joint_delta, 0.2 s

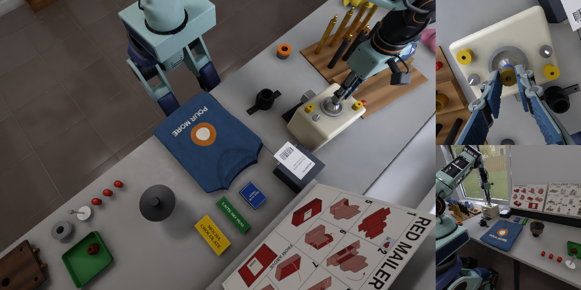R joints 6 54 46 67 -38 73 -127, 621 189 221, 1 -1 -100, -26 -97 1, 22. Torso joints 354. Base. Camera 651 -308 759, -29 22 -93, 68 73 -4

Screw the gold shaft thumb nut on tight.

R474479440503552480772488 B500500500
